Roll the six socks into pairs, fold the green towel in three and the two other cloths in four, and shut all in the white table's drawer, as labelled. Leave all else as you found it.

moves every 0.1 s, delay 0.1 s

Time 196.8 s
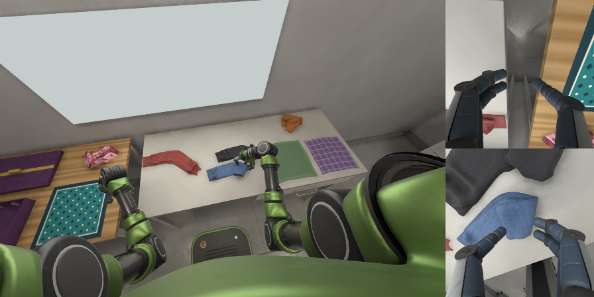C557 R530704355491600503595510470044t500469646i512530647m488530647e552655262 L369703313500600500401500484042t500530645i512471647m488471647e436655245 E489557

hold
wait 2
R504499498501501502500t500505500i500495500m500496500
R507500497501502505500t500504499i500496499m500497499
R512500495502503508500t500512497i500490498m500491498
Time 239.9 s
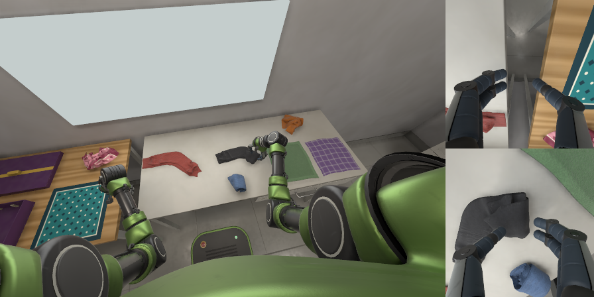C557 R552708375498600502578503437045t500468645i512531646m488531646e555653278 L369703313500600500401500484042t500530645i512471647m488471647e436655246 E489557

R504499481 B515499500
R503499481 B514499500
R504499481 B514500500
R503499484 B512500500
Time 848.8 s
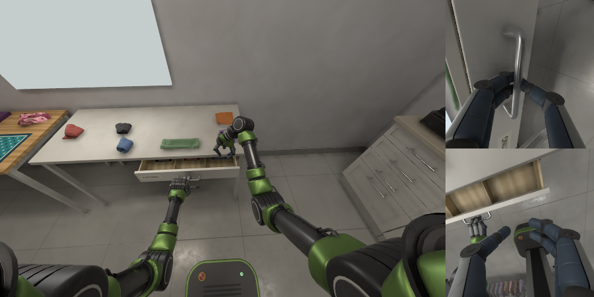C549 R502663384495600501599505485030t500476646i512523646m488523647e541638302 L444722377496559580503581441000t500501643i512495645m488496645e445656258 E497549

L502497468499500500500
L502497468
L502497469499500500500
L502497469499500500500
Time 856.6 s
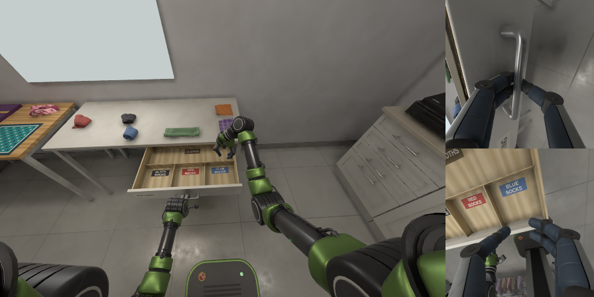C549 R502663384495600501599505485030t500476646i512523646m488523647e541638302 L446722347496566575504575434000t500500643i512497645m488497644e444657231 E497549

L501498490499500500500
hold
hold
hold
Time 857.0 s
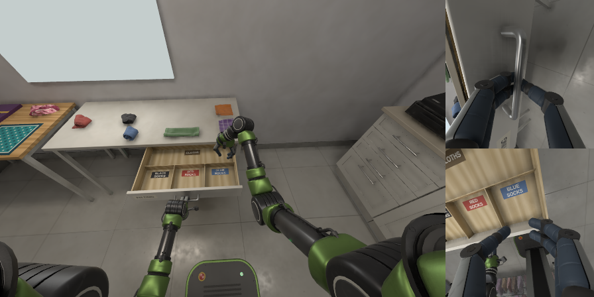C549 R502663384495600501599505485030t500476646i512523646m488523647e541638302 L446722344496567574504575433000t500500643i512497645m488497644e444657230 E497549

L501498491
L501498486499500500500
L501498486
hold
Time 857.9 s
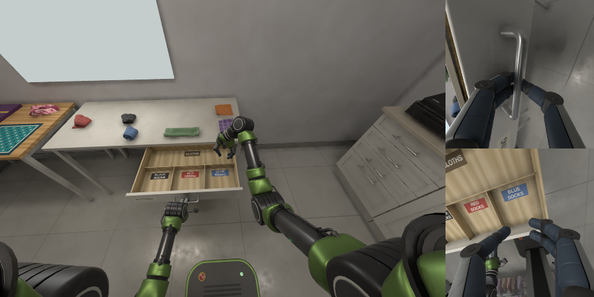C549 R502663384495600501599505485030t500476646i512523646m488523647e541638302 L446722341496567574504574433000t500500643i512497645m488497644e443657227 E497549

L501498485
L501498489499500500500
hold
hold
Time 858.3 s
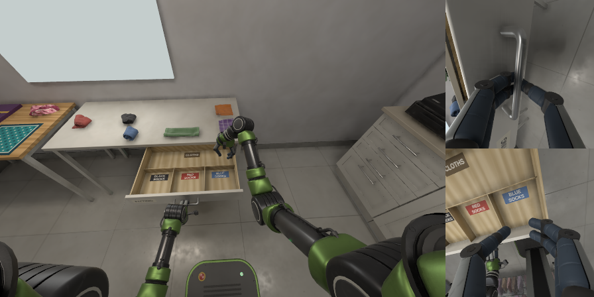C549 R502663384495600501599505485030t500476646i512523646m488523647e541638302 L446722339496568573504573432000t500500643i512497645m488497644e443656225 E497549

hold
L501498492
L501498487499500500500
L501498486
hold
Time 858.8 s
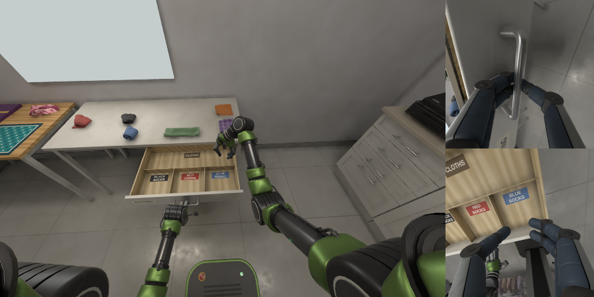C549 R502663384495600501599505485030t500476646i512523646m488523647e541638302 L446722337496568573504573432000t500500643i512497645m488497644e443656223 E497549

hold
hold
hold
L501498491499500500500
L501498486
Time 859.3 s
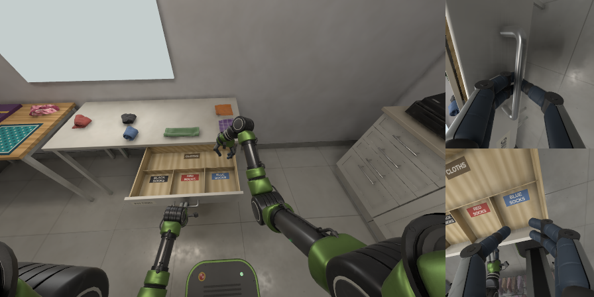C549 R502663384495600501599505485030t500476646i512523646m488523647e541638302 L446722335496569572504573431000t500500643i512497645m488497644e443656222 E497549

L501498486
hold
hold
hold
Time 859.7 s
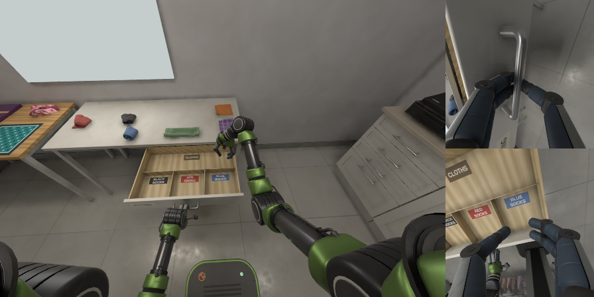C549 R502663384495600501599505485030t500476646i512523646m488523647e541638302 L446722333496569572504572431000t500500643i512497645m488497644e443655220 E497549

hold
L501497491499500500500
L501497487
L501498486
L501498490499500500500
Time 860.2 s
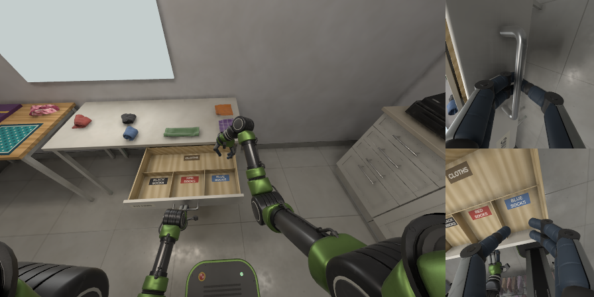C549 R502663384495600501599505485030t500476646i512523646m488523647e541638302 L447722331496570571504572430000t500500643i512497645m488497644e443655218 E497549

hold
hold
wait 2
L501497491
L501497486499500500500
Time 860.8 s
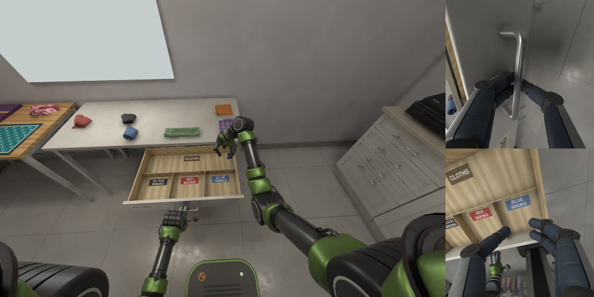C549 R502663384495600501599505485030t500476646i512523646m488523647e541638302 L447722330496570571504571430000t500500643i512497645m488497644e443655217 E497549

L501498486
hold
hold
hold
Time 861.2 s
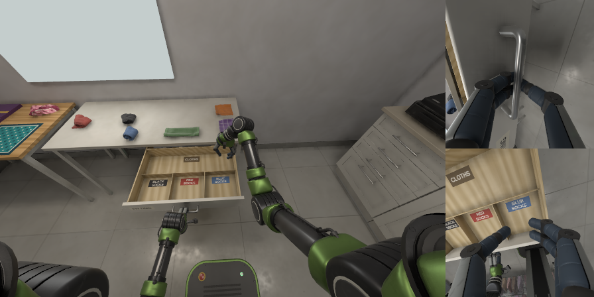C549 R502663384495600501599505485030t500476646i512523647m488523647e541638302 L447722327496571571504571430000t500500643i512496645m488497644e442654215 E497549

L500498498t500490495i500508497m500507497
L500498502t500501500i500501500m500501500
L500498503t500506500i500496500m500496500
Lt500515501i500487501m500486501
Lt500517501i500485501m500485501
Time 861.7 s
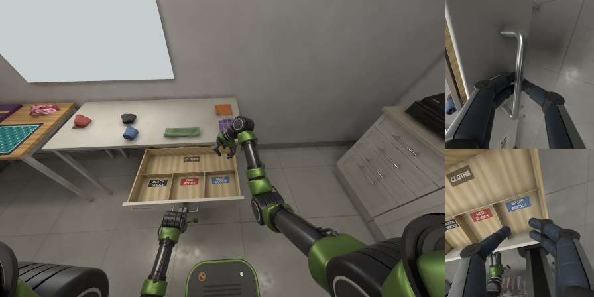C548 R502663384495600501599505485030t500476646i512523646m488523647e541638303 L447722328496571570504571429000t500503644i512496645m488496645e442654217 E497549

Lt500519501i500483501m500483501
Lt500513501m500489501
L500499499501500500500
Li500494501m500494501
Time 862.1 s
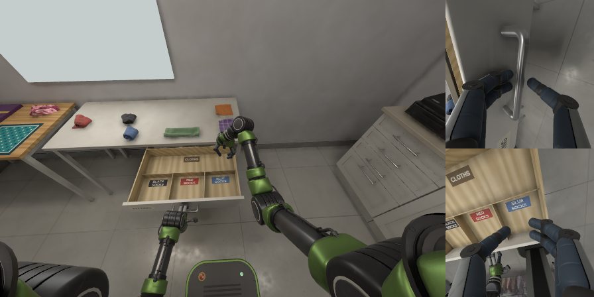C549 R502663385495600501599505485030t500476646i512523647m488523647e541638303 L447722328496571570504570429027t500524645i512480646m488480646e442654217 E497549

Li500494501m500494501
Li500494501m500494501
Li500494501m500494501
Li500494501m500494501
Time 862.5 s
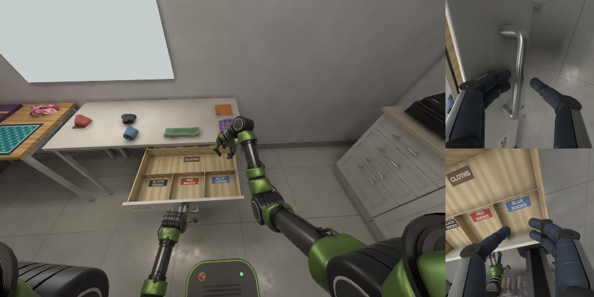C548 R502663385495600501599505485030t500476646i512523646m488523647e541638303 L447722329496570571504571430031t500526645i512477646m488477646e442654217 E497549

hold
hold
L501495496
L501490491
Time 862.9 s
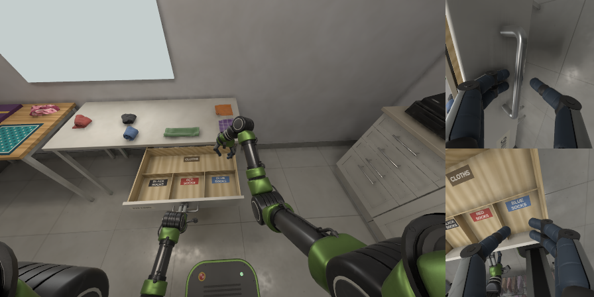C548 R502663385495600501599505485030t500476646i512523646m488523647e541638303 L447722328496570571504571430034t500526645i512474647m488474647e442654216 E497549

L501483487
L501477485i500501500m500501500
L501471488i500503499m500503499
L501469491
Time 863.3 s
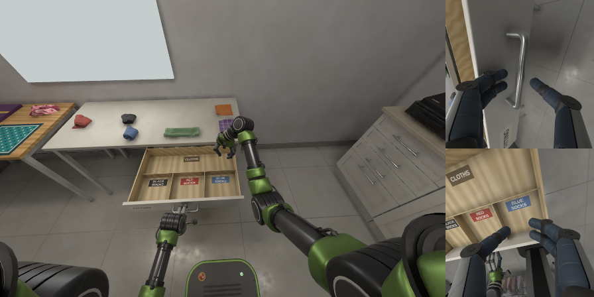C549 R502663385495600501599505485030t500476646i512523647m488523647e541638303 L447716325496570571504571430036t500526645i512472647m488472647e442653213 E497549

L501467495i500502500m500502500
L500467497
L500467500
L501467502501498500500
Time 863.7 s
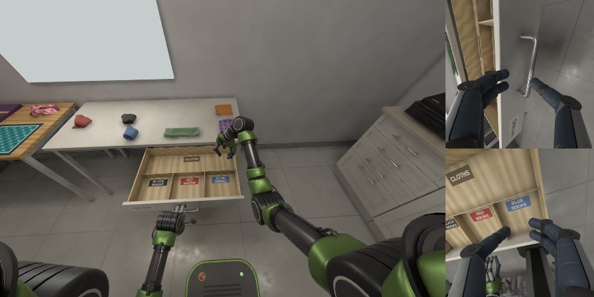C548 R502663385495600501599505485030t500476646i512523647m488523647e541638303 L447706323496570571504571430034t500526645i512475647m488475647e441652210 E497549

L502468506502496500500
L503469509503494500500
L503471513505492501500
L504473516505491501500
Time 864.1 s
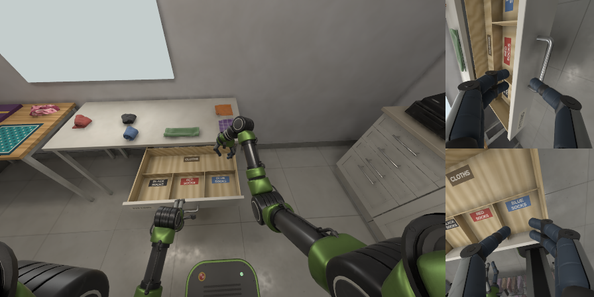C548 R502663385495600501599505485030t500476646i512523646m488523647e541638303 L447694326492568572508573432034t500526645i512475647m488475647e441653212 E497549

L503478515505491501500
L503484511504493500500
L502490506
L501495502
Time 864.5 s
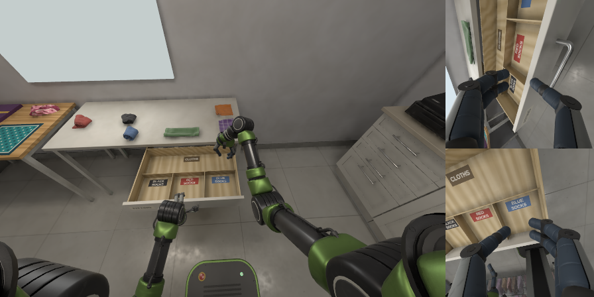C549 R502663385495600501599505485030t500476646i512523646m488523647e541638303 L448688330485565575513576437034t500526645i512475647m488475647e440654216 E497549

hold
hold
hold
R501500499500501500500t500496499i500504500m500503500 L500499504501497499500t500504500i500496500m500496500
R502500499500503500500t500492499i500508500m500507500 L500499508502493497500t500506500i500495500m500495500
